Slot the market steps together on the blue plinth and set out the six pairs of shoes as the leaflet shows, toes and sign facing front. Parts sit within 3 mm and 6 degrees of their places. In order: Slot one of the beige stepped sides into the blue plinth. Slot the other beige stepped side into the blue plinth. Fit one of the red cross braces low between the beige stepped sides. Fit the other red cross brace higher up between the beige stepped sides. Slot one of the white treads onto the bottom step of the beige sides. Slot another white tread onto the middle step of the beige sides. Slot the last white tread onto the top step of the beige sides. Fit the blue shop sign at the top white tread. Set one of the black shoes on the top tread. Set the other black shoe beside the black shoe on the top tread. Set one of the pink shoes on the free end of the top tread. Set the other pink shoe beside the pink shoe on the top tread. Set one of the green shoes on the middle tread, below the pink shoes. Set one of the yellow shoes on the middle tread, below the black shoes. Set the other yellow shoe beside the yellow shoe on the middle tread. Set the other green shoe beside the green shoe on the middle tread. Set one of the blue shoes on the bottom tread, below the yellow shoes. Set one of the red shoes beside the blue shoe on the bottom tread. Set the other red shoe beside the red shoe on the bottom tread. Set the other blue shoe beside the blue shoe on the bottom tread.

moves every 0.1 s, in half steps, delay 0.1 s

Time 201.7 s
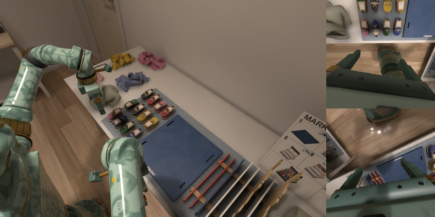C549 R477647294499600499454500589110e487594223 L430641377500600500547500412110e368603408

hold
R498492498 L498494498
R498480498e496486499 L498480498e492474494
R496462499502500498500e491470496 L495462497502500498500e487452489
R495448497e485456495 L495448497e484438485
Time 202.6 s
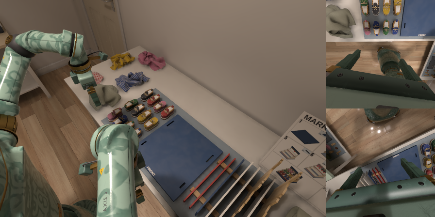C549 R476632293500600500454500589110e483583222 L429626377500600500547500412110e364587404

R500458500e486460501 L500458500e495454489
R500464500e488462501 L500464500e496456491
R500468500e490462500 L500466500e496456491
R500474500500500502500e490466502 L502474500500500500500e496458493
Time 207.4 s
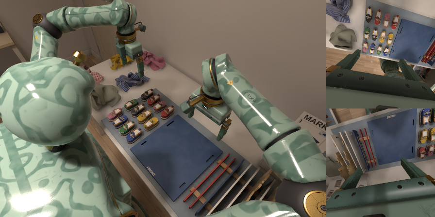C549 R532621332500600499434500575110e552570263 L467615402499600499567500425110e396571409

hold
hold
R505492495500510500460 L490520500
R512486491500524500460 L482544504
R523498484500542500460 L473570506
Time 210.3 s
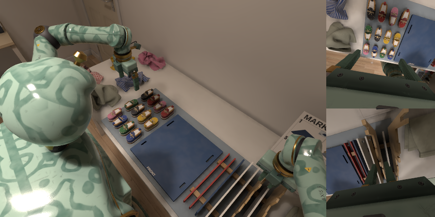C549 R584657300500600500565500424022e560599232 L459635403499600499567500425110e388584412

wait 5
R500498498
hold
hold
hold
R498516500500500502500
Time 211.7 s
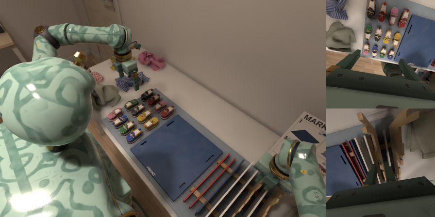C549 R583663300499600500566500425022e560602232 L459635403499600499567500425110e388584412

R500530498
R498516498
R498504500
hold
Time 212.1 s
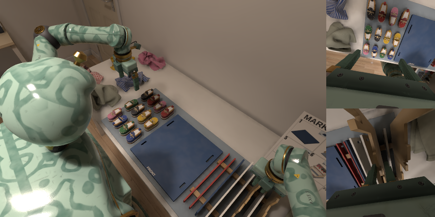C549 R583669300499600500566500425022e560605232 L459635403499600499567500425110e388584412

R500498500500500500478
hold
hold
hold
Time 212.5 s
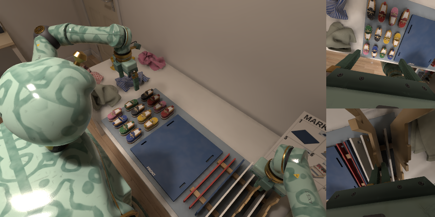C549 R583669300499600500566500425005e560605232 L459635403499600499567500425110e388584412

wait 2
R500478498
R500452498
R498420500e498460498
R495400503
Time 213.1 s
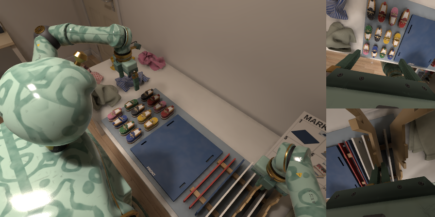C549 R583665300499600500566500425006e560603232 L459635403499600499567500425110e388584412

R487386513
R477388524
R460400542
R444420558
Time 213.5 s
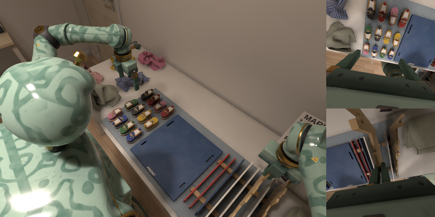C549 R581643302499600500566500425006e560592233 L459635403499600499567500425110e388583412

R428456572
R420488582
R419512584
R419526584
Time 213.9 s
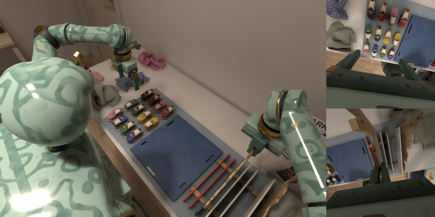C549 R567632317500600499566500425006e560586246 L459635403499600499567500425110e388583412

R418532582
R417532585
R419532584
R419534584
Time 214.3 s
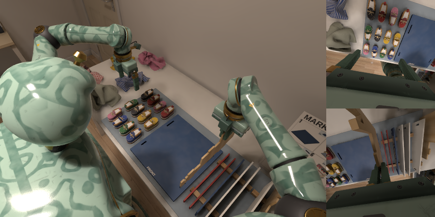C549 R550638335500600499566499425006e559589264 L459635403499600499567500425110e388583412

R418534582
R419532584
R419532584
R421532584
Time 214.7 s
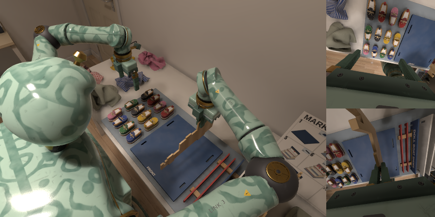C549 R532645353500600499566499425006e552593284 L459635403499600499567500425110e388583412

R419534584
R419534584
R419534584
R424532579
